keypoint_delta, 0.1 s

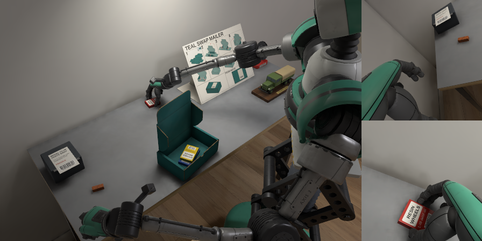R -140 901 1195, -24 96 -13, -55 -2 83, 47, tips 15 15 125, 24 78 126, 6 77 126, -10 40 66, -21 39 60. L -206 757 412, -8 100 5, 87 9 -49, 81, tips 15 1 124, 24 -95 125, 7 -95 125, -10 -40 66, -21 -39 60. Base. Camera 919, 0 65 76, 100 0 0

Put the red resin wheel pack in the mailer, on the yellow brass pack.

R500499500492500512508501488t500502499i500500499m500498499r500500499l501500499 L500500500497500502504500498t500499500i500500500m500500500r500500500l501500500 B500500500
